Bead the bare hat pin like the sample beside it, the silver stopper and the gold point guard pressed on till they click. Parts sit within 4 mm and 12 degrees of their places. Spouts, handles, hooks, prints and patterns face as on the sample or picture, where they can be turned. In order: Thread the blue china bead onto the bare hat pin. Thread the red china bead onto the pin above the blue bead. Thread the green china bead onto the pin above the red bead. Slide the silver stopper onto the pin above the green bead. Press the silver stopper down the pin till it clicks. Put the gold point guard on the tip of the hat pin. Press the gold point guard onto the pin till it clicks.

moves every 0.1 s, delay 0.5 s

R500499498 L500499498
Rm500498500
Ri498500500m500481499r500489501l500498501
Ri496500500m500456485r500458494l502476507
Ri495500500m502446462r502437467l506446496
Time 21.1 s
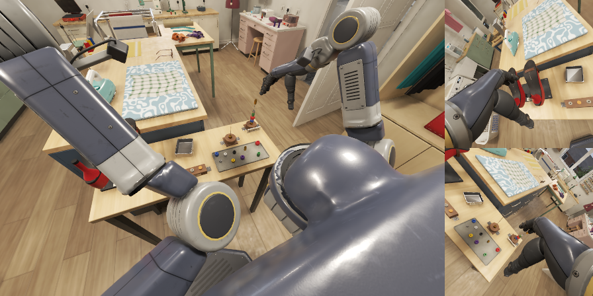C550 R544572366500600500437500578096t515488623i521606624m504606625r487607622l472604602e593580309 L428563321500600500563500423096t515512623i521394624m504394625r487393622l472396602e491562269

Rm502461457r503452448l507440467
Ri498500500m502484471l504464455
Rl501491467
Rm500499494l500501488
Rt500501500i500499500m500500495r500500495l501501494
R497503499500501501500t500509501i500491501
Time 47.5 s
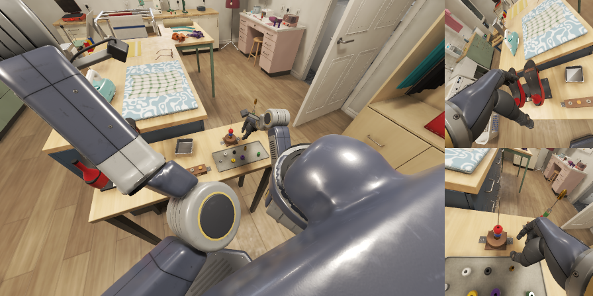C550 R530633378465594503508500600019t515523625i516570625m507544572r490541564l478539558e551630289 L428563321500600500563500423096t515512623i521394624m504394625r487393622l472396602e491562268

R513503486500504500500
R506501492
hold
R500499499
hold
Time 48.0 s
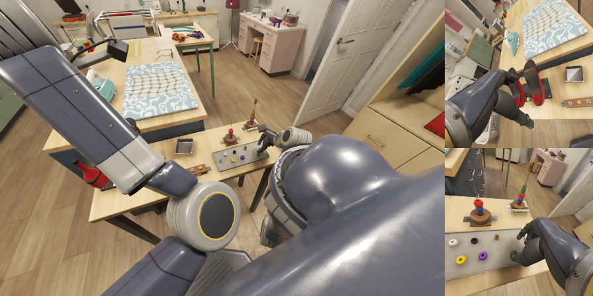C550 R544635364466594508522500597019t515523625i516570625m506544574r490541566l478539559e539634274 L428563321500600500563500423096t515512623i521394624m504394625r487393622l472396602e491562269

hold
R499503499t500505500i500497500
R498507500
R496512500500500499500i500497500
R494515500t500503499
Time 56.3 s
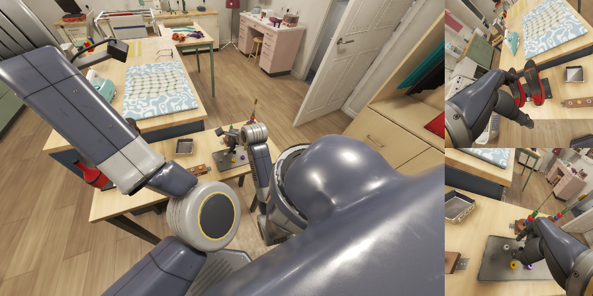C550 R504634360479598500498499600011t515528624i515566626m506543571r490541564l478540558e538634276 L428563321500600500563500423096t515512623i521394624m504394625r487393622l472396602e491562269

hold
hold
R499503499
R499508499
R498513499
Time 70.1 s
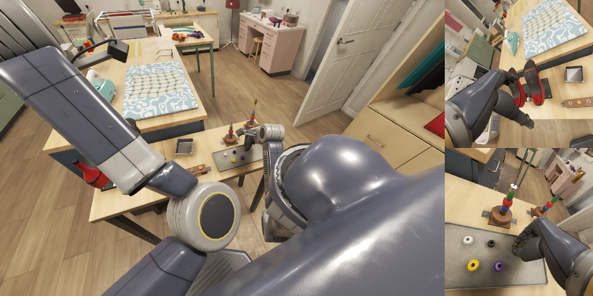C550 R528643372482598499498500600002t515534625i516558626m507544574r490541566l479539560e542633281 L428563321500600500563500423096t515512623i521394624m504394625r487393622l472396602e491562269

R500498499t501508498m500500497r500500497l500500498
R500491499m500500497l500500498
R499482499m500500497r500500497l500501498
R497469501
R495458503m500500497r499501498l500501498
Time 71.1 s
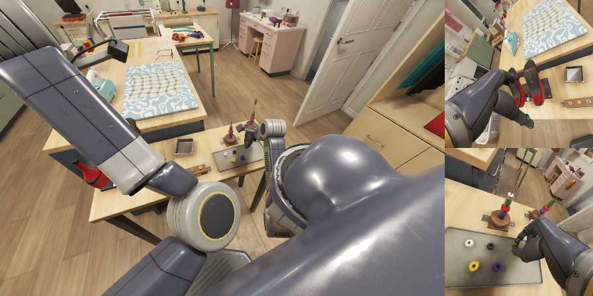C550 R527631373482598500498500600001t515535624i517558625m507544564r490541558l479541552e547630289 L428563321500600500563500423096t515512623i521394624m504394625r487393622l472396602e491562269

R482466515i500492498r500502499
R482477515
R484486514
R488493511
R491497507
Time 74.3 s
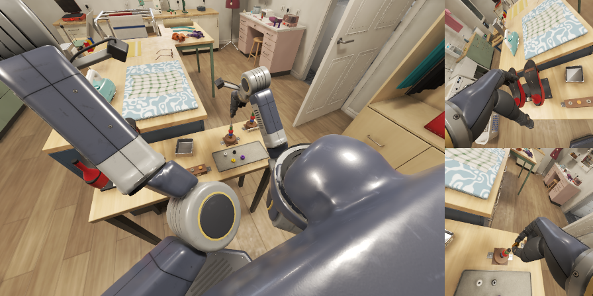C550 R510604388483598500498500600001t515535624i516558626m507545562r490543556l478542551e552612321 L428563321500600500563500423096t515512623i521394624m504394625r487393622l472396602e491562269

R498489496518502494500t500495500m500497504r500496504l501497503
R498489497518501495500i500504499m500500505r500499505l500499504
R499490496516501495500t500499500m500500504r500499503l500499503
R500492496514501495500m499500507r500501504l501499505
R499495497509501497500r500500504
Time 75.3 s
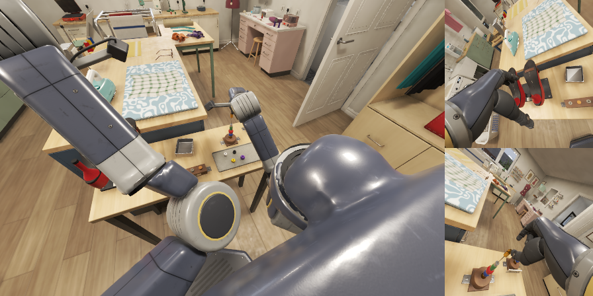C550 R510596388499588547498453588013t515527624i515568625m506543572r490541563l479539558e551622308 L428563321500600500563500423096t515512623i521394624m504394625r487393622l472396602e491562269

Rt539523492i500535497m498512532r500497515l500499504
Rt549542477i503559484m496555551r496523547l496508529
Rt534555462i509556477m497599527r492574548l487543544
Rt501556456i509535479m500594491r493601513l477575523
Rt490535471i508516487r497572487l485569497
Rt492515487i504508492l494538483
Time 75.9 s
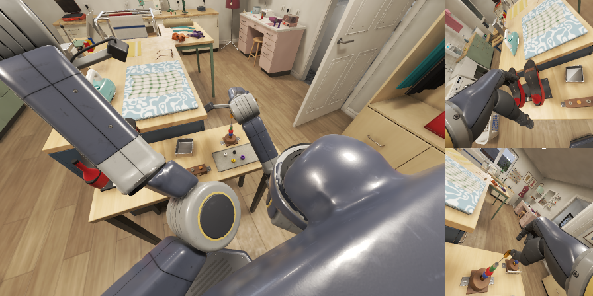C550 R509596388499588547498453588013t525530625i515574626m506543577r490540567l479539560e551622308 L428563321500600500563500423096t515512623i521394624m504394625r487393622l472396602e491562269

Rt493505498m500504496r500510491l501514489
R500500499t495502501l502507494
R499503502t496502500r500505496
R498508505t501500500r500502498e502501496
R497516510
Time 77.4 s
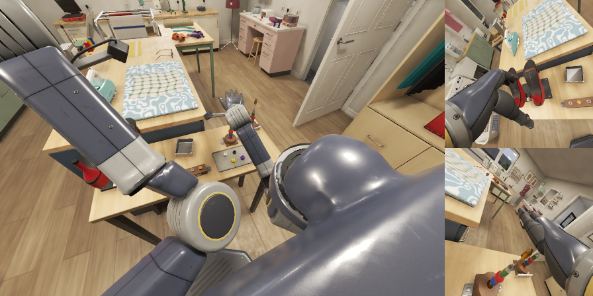C550 R507615398499588547498453588029t557604574i527643597m504653602r482646596l460623585e548627299 L428563321500600500563500423096t515512623i521394624m504394625r487393622l472396602e491562269

R500511498t497501500
R500515499t496501500
R500517500t499500500
R500517501
hold
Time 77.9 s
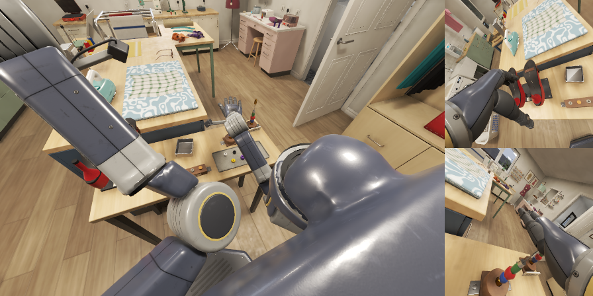C550 R506622399499588547498453588030t557603574i527643597m504653602r482645598l460623585e547628296 L428563321500600500563500423096t515512623i521394624m504394625r487393622l472396602e491562269

Rt501500500
hold
hold
R500511501
R500504501
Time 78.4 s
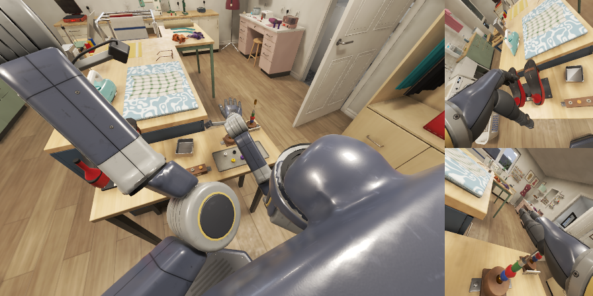C550 R507621399500589546497454589029t555604574i527643597m504653602r482645598l460623585e548627297 L428562321500600500563500423096t515512623i521394624m504394625r487393622l472396602e492561270

R501491502
R501475500
R502460496e508489520
R504454490
R511458482
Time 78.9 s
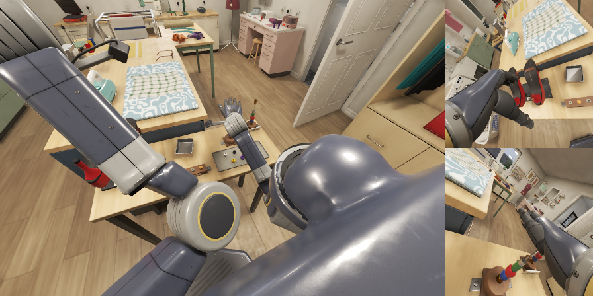C550 R507621399500589545497455589029t555604574i527643597m504653602r482645598l460623585e548627298 L428562322500600500563500423096t515512623i521394624m504394625r487393622l472396602e492561270

R515465476
R518473474
R517480474
R513487480e507499497
R508492487
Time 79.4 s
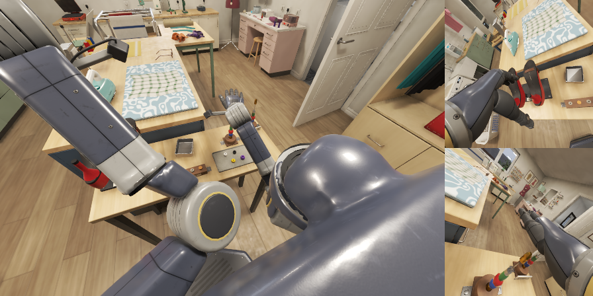C550 R508606397499588547498453588029t555604574i527643597m504653602r482645598l460623585e551623306 L428563321500600500563500423096t515512623i521394624m504394625r487393622l472396602e491562268

R504496493
hold
hold
R499499499
hold
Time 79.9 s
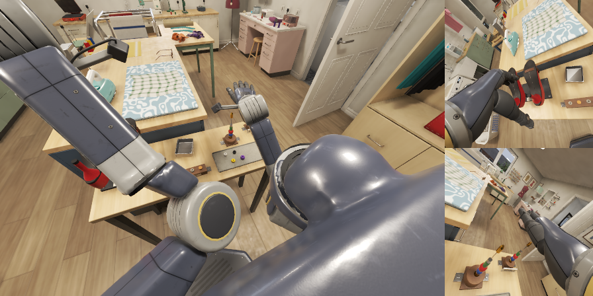C550 R516595385499588547498453588029t555604574i527643597m504653602r482645598l460623585e554623305 L428563321500600500563500423096t515512623i521394624m504394625r487393622l472396602e491562269

hold
hold
hold
hold
hold
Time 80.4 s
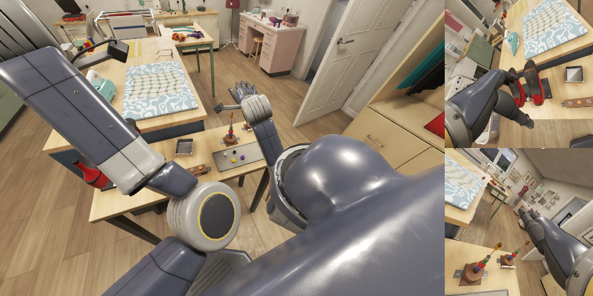C550 R517594384499588547498453588029t555604574i527643597m504653602r482645598l460623585e554623305 L428563321500600500563500423096t515512623i521394624m504394625r487393622l472396602e491562269

hold
hold
hold
hold
hold
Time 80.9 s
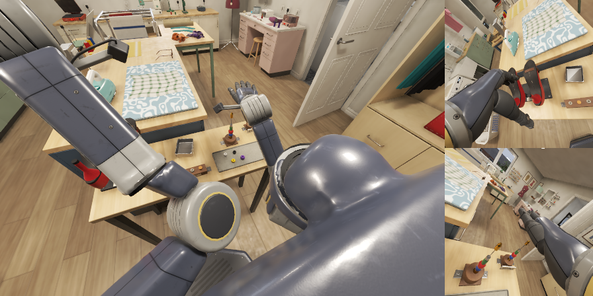C550 R517594384499588547498453588029t555604574i527643597m504653602r482645598l460623585e554623305 L428563321500600500563500423096t515512623i521394624m504394625r487393622l472396602e491562269

done
